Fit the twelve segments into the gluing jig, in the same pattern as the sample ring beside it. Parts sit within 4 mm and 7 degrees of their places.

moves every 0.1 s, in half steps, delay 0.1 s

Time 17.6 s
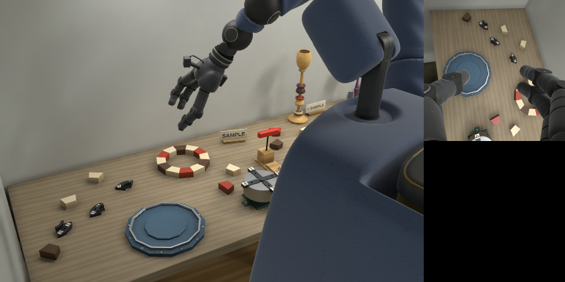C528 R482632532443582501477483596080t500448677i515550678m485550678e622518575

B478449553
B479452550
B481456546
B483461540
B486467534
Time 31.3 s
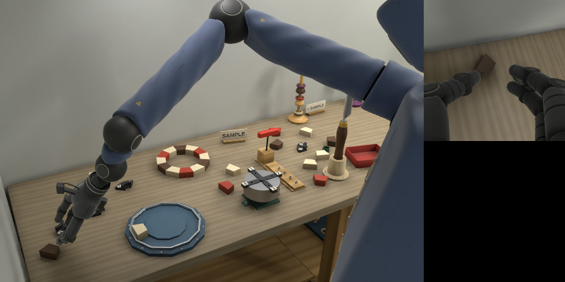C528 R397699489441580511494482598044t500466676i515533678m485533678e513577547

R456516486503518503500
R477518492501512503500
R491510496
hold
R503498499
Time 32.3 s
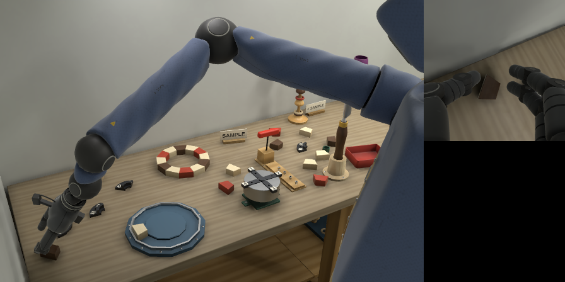C528 R389703487442579519507482598044t500466676i515533678m485533678e508583538

R509506499500504500500
R509510499500504500500
R508514497500504500500t500502500i500498500m500498500
R505522498
R503524499t500502500i500497500m500496500
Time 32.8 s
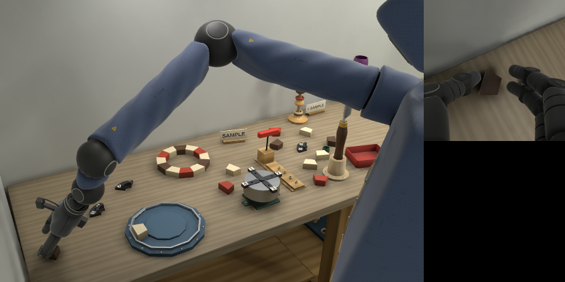C528 R391707487443579520510482598042t500467676i515531678m485531678e507586538

R503520499t500510500i500490500m500490500
R503514499t500502500i500499500m500498500
R503508499t500505499i500497499m500496499
Rt500504500i500496500m500496500
Rt500504500i500496500
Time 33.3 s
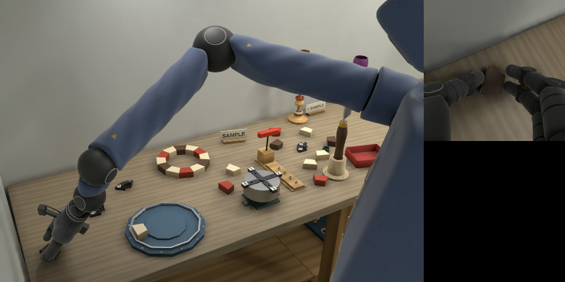C528 R391711487443579521510482598031t500473676i515527677m485526678e507588537

R501496498t500498501m500501500
Rt500501500i500501500m500499499
Rt500504499i500499500m500496499
R503494499t500507498i500497499m500493498
R503480499500502500500t500508498i500496499
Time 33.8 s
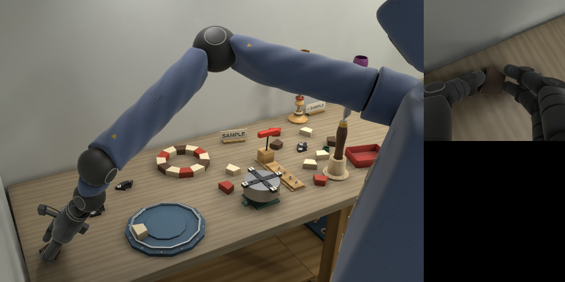C528 R391711487443579521510482598026t500475676i515523678m485525678e507588537

R503464499502506501500i500496499m500492498
R508452501502514501500
R519450506501524498500i500498499m500491497
R535454515501532498500t500506498
R550462521503538499500i500498500m500490498
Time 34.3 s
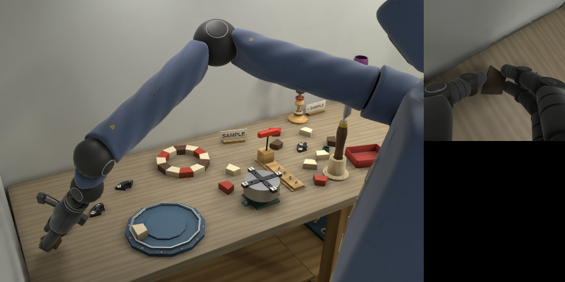C528 R395700489447579530526482595023t500476676i515519676m485525678e507582534

R558470527503540499500
R562478529503540499500e498486475
R565486532503540499500e499472462
R565492530503540499500e498470458
R565492530503542497500e500470454
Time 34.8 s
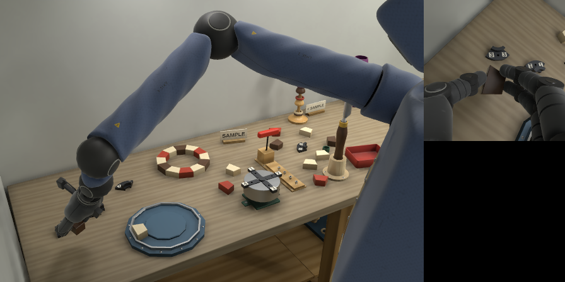C528 R412695498461579547557481580022t500476676i515517676m485525679e508575528

R565498532502542496500e501464446
R565498532502540496500e505458443
R565498532502540496500e504466450
R566500533501540498500e503476462
R564502534501542498500e503482468
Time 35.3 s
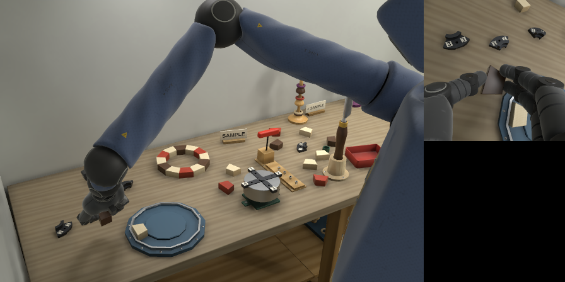C528 R429695506481579558581480554022t500476676i515517677m485525679e509564517

R564504534502542496500e500496485
R563506531502540496500e499500491
R557510529501536498500e499498487
R546512524501530498500e496506494
R530514515501522498500e493518501
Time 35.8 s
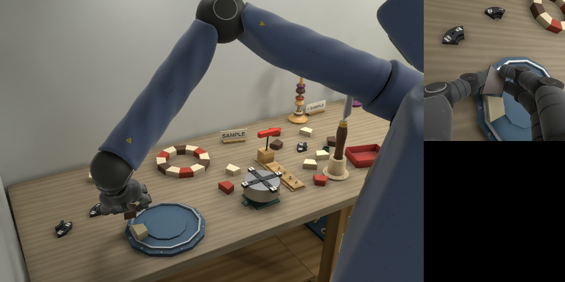C528 R443697514500579561594479527022t500476676i515517676m485525679e510561514

R517514507499514497500
R508510501501508498500
hold
R503498499
hold
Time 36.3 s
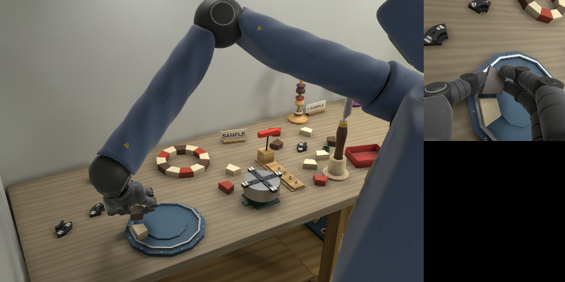C528 R447700516507579561596478518022t500476676i515517676m485525679e509564514

Rm500489497
hold
R502498496
R501498494497500501500
R501502494
R501506498
R501512498
